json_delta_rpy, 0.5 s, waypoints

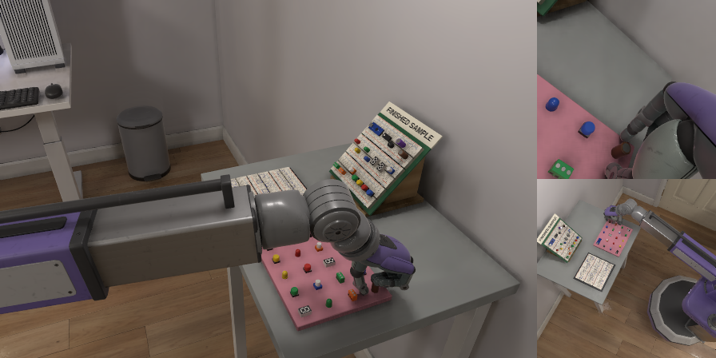R 807 99 827, 0 0 -100, 96 29 0, 11, tips 15 26 122, 16 68 123, 6 37 87, -9 31 78, -19 32 71. Camera 597 -387 1379, 5 83 -56, 100 -7 -1

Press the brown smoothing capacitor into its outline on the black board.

{"arm": {"position": {"x": 1.0, "y": 0.7, "z": 3.8}, "rotation": {"roll": -0.1, "pitch": -0.4, "yaw": 0.0}, "grip": 0.06, "thumb": {"thumb_x": 0.0, "thumb_y": 4.8, "thumb_z": 0.1}, "index": {"index_x": 0.0, "index_y": -4.0, "index_z": 0.0}, "middle": {"middle_x": 0.0, "middle_y": 0.1, "middle_z": -0.1}, "little": {"little_x": 1.0, "little_y": 0.6, "little_z": -0.3}}}
